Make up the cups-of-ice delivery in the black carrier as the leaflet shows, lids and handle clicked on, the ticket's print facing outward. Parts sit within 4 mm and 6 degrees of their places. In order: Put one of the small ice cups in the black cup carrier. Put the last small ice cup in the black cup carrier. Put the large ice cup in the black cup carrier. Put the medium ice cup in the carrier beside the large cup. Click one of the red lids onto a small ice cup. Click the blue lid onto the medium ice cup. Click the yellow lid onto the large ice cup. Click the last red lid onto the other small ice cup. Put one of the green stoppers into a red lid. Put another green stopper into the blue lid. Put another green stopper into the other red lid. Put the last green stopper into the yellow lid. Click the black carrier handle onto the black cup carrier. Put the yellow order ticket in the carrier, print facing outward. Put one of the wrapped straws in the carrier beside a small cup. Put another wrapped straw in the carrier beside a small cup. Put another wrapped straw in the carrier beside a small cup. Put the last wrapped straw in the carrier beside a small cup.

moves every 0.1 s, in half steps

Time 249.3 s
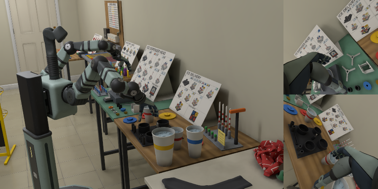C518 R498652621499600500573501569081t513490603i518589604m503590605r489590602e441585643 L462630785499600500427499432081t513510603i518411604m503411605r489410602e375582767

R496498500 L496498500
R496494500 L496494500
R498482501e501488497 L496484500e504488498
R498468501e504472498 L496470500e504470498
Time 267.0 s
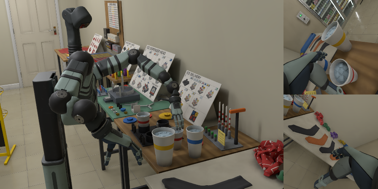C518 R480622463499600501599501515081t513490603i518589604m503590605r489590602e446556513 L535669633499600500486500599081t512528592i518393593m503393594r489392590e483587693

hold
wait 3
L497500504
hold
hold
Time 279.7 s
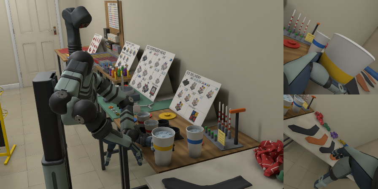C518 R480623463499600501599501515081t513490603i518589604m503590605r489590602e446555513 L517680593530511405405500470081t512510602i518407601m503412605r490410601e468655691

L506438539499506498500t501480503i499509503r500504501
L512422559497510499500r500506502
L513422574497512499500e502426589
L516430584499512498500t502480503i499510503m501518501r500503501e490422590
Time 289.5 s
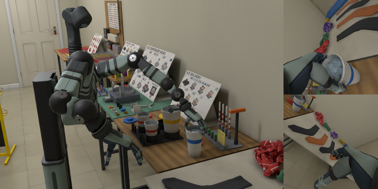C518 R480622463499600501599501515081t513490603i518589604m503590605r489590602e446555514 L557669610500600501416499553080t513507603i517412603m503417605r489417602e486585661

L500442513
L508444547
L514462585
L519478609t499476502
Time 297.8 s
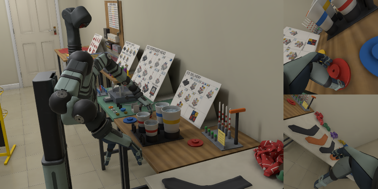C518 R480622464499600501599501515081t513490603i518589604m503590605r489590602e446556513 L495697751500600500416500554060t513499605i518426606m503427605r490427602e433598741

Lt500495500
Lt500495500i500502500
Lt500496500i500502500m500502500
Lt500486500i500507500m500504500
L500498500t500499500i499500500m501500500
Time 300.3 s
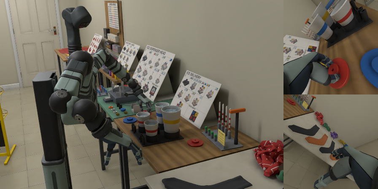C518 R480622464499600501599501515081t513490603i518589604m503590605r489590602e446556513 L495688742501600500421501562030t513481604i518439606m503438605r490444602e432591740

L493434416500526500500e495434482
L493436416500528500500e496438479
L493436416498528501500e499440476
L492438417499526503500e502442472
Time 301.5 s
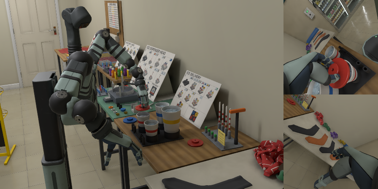C518 R480623463499600501599501515081t513490603i518589604m503590605r489590602e446556513 L492661691500600500467500595030t513481604i518439606m503438605r490444602e437561724

L497516481497508499500
L496510493
Lt504471489i499519494
hold
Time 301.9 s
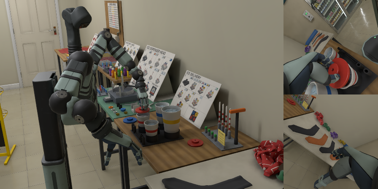C518 R480622463499600501599501515081t513490603i518589604m503590605r489590602e446556513 L491663689500600499470501595030t513481604i518439605m503438605r490444602e440563724

L498498501
hold
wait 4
L497500504
hold
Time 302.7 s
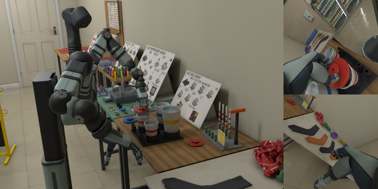C518 R480622463499600501599501515081t513490603i518589604m503590605r489590602e446556513 L491663689500600499470501595030t513481604i518439605m503438605r490444602e440563724

hold
hold
L502516504
L503532505496500500500
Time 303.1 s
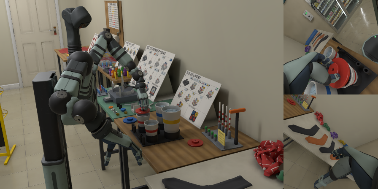C518 R480622463499600501599501515081t513490603i518589604m503590605r489590602e446556513 L492665689500600499470501595030t513481604i518439605m503438605r490444602e440563724

L500536504
L500530504
L499526503
L496526502
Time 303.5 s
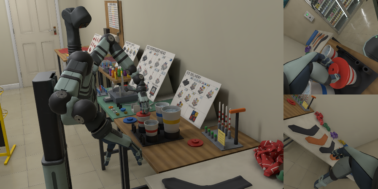C518 R480622463499600501599500515081t513490603i518589604m503590605r489590602e446556513 L492670689501600496470504595031t514482604i518439605m503438605r490444602e444568726

L496530504
L498528505
hold
L496526506498500501500
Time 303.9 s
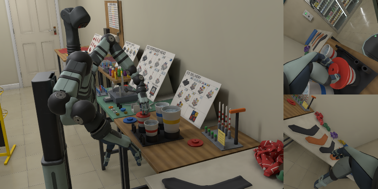C518 R480623463499600501599500515081t513490603i518589604m503590605r489590602e446556513 L492671689501600498470502595031t514482604i518439605m503438605r490444602e445568725

L496514506e496512511
L496504506e491506509
L496502504
hold
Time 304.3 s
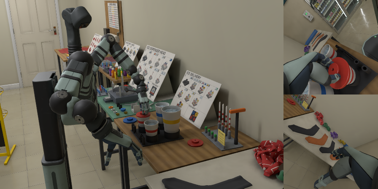C518 R480622463499600501599501515081t513490603i518589604m503590605r489590602e446556513 L492670690500600497470503595031t514482604i518439605m503438605r490444602e444569726

L495502503
hold
Lt501477493i499514497m500508498
L497500504t500492498i500505499m500503499
Lt500501500i500499500m501500500
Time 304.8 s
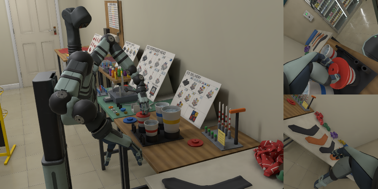C518 R480622463499600501599501515081t513490603i518589604m503590605r489590602e446556513 L492670690500600497470503595033t514482604i518438605m503437605r490444602e444569726

Lm501500500r500499500
Lt500501500m500499500r500498500
L498500501i500499500
L496496502t500502500i500497500m500497500r500496500
L495472507t500508500i500493500m500493500r500491500
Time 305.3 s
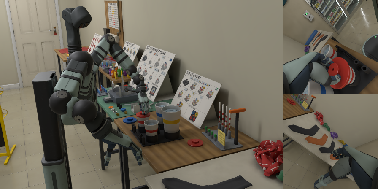C518 R480622463499600501599501515081t513490603i518589604m503590605r489590602e446556513 L492670690500600497470503595037t514484604i518435605m503435605r490442602e443568726

L489452519t499510501i500491500m500490500r500486500
L473460545t499511501i500490500m500489500r500485500
L459486570t499510500i499490500m500490500r500486500
L453514584503500501500t500510500i499489500m500490500r500488500
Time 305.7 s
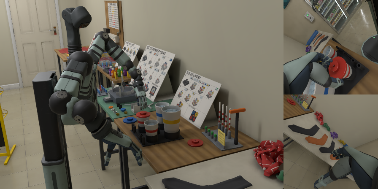C518 R480623463499600501599501515081t513490603i518589604m503590605r489590602e446556513 L487663698501600497470503595061t513496605i518424606m503423605r490425602e434564727

L453532589t500511500i500489500m500489500r500490500
L453540589m500493500r500492500
L453544589i500498500m500497500
L455552583e491538527
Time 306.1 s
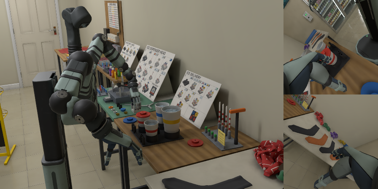C518 R480622463499600501599501515081t513490603i518589604m503590605r489590602e446556513 L478671717500600498470502595081t513507604i518414605m503413606r490414602e431568731

L456560576503500501500e496544527
L460566567
L468566557
L478552540
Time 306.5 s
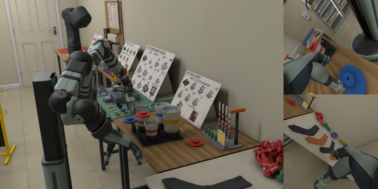C518 R480622464499600501599501515081t513490603i518589604m503590605r489590602e446556513 L470684732500600499470501595081t513507604i518414605m503414606r490414602e430579736

L486534525502500499500
L493518513
L496508504
hold
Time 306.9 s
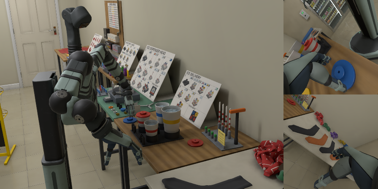C518 R480622464499600501599501515081t513490603i518589604m503590605r489590602e446556513 L468690735500600499470501595081t513507604i518414605m503414606r490414602e431583738

hold
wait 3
L499500498
hold
hold
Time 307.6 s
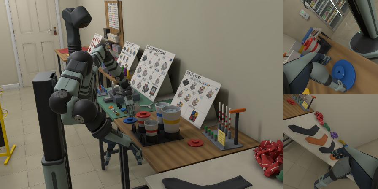C518 R480622463499600501599501515081t513490603i518589604m503590605r489590602e446556513 L468690735500600500470500595081t513507604i518414605m503414606r490414602e431583738

hold
L499514498t500496500i500503500m500503500r500503500
L501530497t500492500i500506500m500506500r500506500
L502536499t500489500i500509500m500509500r500509500
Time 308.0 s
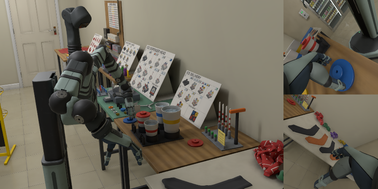C518 R480622463499600501599501515081t513490603i518589604m503590605r489590602e446556513 L468694735500600499470500595071t513502605i518419605m503418606r490418602e432586739

L500530500502500499500t500489500i500510500m500510500r500510500
L498518501t499489500i500510500m500511500r500511500
L497508499t499489500i500511500m500511500r500511500
Lt500488500i500511500m500511500r500511500
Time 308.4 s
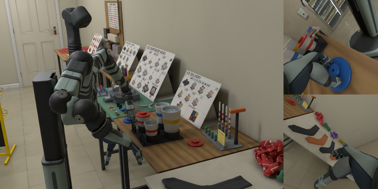C518 R480622464499600501599501515081t513490603i518589604m503590605r489590602e446556513 L469697735500600500470500595045t512488605i517432605m503431606r490431602e433589739

Lt500489500i500511500m500511500r500511500
L498500501t500494500m500508500r500505500
Lt501494499i500504499m500502499r500504500
Lt502481495i500509498m501504498
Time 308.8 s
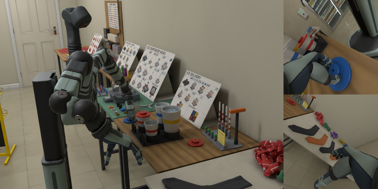C518 R480622463499600501599501515081t513490603i518589604m503590605r489590602e446556513 L469697735500600500470500595034t513483605i518438605m503437606r490439603e433589739

Lt503471490i500515496m501507497
hold
Lt502471490i499519495m500512497r500502500
Lt502473490i499520494r500504500
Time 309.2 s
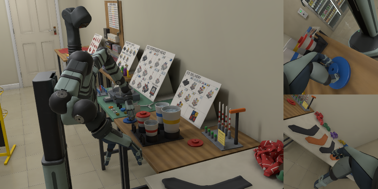C518 R480622463499600501599501515081t513490603i518589604m503590605r489590602e446556513 L469698735500600500470500595030t513480604i518438605m503437605r490441603e433589739

hold
L499496498i499519495
L504472496
L513444491
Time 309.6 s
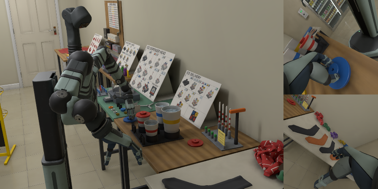C518 R480622464499600501599501515081t513490603i518589604m503590605r489590602e446556513 L469694734500600500470500595029t513480604i518439605m503438605r490444602e433588739

L521420485500502500500
L526406480e486436478
L532402475
L537406472
